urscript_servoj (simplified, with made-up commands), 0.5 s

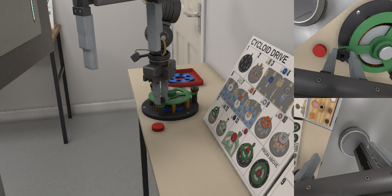R joints 145 28 -122 130 -57 35 -131, 394 -204 377, 0 0 -100, -66 -76 0, 110. L joints 88 52 -113 123 -70 -14 125, 396 338 72, 0 0 -100, 56 83 0, 26. Torso joints 796. Base. Camera 491 -701 511, -12 91 -38, 99 11 -5
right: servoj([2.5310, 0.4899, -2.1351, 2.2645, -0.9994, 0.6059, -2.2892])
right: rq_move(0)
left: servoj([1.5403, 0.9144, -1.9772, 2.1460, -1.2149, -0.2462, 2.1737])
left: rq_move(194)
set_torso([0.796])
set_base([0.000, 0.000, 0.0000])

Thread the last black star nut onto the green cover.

right: servoj([2.5369, 0.4887, -2.1337, 2.2580, -1.0023, 0.6163, -2.2938])
left: servoj([1.5782, 0.9030, -2.0336, 2.1521, -1.1779, -0.2434, 1.0493])
left: rq_move(255)
set_torso([0.793])
set_base([0.000, 0.000, -0.0006])
